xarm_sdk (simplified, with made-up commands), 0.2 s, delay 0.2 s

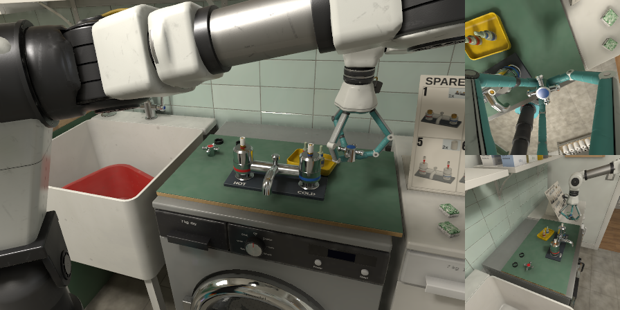R 124 -675 967, 0 -1 -100, -100 8 0, 20, tips 0 -14 166, 15 8 167, -15 8 167. Base. Camera -461 -253 1383, 85 -21 -48, -27 -96 -6
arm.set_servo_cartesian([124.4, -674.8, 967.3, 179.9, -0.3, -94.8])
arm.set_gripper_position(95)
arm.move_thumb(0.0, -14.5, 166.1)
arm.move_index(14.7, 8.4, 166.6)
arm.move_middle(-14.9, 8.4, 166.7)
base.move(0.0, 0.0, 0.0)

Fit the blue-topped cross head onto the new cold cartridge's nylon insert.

arm.set_servo_cartesian([197.3, -627.5, 990.1, 180.0, 0.0, -86.2])
arm.set_gripper_position(25)
arm.move_thumb(0.0, -10.4, 163.6)
arm.move_index(8.4, 4.6, 163.6)
arm.move_middle(-8.7, 4.6, 163.5)
